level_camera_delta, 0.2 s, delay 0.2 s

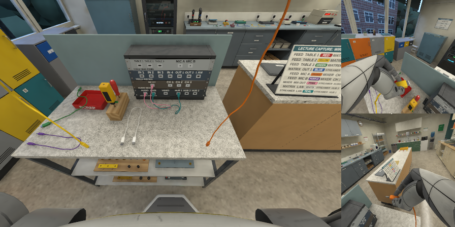R 203 -11 312, 0 74 67, 100 0 0, 2, tips 16 36 135, 20 58 136, 7 49 68, -11 47 60. L -386 -11 318, 28 75 61, 91 0 -41, 8, tips 15 -31 135, 18 -61 136, 7 -48 68, -11 -47 60. Base. Head 0 48. Camera 1410, 0 74 67, 100 0 0

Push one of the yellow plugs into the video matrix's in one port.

R500500499500500500498t508516495i502483493r500501500 L500500499500500500492t508484496i502516494m500500500r500500500 B502451500 E500499
